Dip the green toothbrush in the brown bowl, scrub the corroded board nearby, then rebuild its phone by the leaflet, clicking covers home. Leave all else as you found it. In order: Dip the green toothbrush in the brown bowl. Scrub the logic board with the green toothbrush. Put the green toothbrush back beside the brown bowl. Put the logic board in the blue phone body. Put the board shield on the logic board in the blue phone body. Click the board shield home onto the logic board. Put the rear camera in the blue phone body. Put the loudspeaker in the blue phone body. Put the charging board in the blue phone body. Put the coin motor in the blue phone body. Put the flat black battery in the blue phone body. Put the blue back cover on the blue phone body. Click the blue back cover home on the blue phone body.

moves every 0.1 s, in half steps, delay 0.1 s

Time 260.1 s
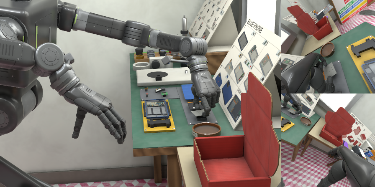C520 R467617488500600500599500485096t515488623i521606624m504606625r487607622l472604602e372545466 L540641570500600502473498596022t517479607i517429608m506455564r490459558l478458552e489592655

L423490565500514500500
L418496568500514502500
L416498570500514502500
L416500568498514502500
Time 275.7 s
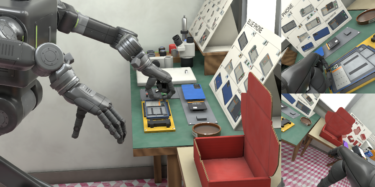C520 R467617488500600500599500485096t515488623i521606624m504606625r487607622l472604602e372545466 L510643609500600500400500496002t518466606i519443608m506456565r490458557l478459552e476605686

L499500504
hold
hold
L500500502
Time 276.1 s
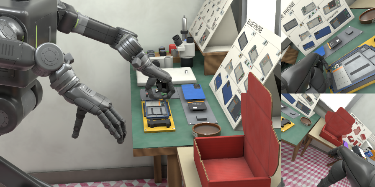C520 R467617488500600500599500485096t515488623i521606624m504606625r487607622l472604602e372545466 L510643609500600500400500493002t518466606i519443608m506456565r490458557l478459552e475605686

hold
hold
hold
hold
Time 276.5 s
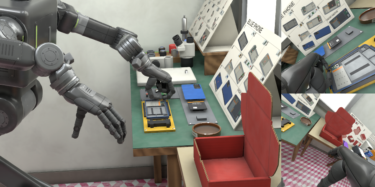C520 R467617488500600500599500485096t515488623i521606624m504606625r487607622l472604602e372545466 L510643609500600500400500493002t518466606i519443608m506456565r490458557l478459552e475605686

hold
hold
hold
hold
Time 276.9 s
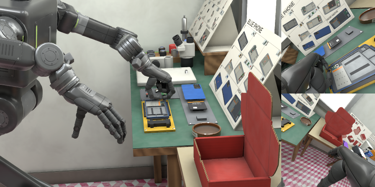C520 R467617488500600500599500485096t515488623i521606624m504606625r487607622l472604602e372545466 L510643609500600500400500493002t518466606i519443608m506456565r490458557l478459552e475605686

hold
L502498502
hold
hold
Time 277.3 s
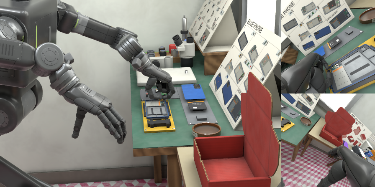C520 R467617488500600500599500485096t515488623i521606624m504606625r487607622l472604602e372545466 L510643609500600500400500493002t518466606i519443608m506456565r490458557l478459552e475605686

hold
L498498502
hold
hold
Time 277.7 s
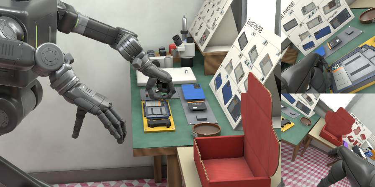C520 R467617488500600500599500485096t515488623i521606624m504606625r487607622l472604602e372545466 L510643609500600500400500493002t518466606i519443608m506456565r490458557l478459552e475605686

hold
L497500504
hold
L498498502
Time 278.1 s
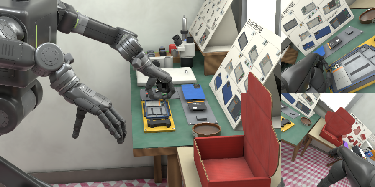C520 R467617488500600500599500485096t515488623i521606624m504606625r487607622l472604602e372545466 L510643609500600500400500493002t518466606i519443608m506456565r490458557l478459552e475605686

hold
hold
hold
Lt501497499i500505497r500499500
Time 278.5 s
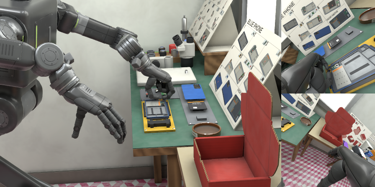C520 R467617488500600500599500485096t515488623i521606624m504606625r487607622l472604602e372545466 L510643609500600500400500493002t518466606i519443608m506456565r490458557l478459552e475605686

hold
hold
hold
hold
